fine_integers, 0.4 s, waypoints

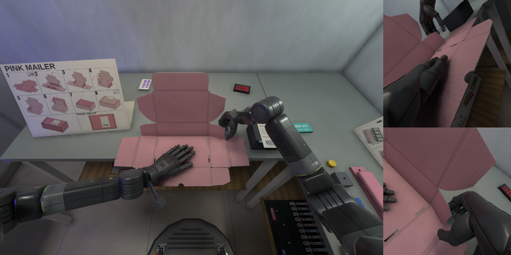R 482 -138 830, -20 21 -96, 93 33 -12, 37, tips 15 21 124, 21 74 125, 4 72 126, -13 73 122, -27 75 109. L 360 58 735, 24 -23 -94, -67 66 -34, 31, tips 55 -104 75, 27 -144 96, 4 -154 102, -17 -145 96, -40 -123 85. Base. Head 0 50. Camera 86 0 1378, 61 0 -79, 0 -100 0
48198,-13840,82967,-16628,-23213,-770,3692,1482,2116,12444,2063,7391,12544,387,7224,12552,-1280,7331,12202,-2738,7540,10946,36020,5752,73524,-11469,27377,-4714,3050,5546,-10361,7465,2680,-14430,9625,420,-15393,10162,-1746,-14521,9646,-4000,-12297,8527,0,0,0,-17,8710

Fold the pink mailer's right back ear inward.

44210,-10437,83498,-18234,-21616,-2890,3623,1520,2146,12394,2148,7124,12551,385,7210,12472,-1281,7297,12198,-2741,7584,10966,35779,5979,72751,-11632,27626,-4166,1448,5533,-10332,7519,2680,-14213,9852,463,-13851,11655,-1746,-14398,9859,-4000,-12288,8556,-12,-1,-3,-47,8701
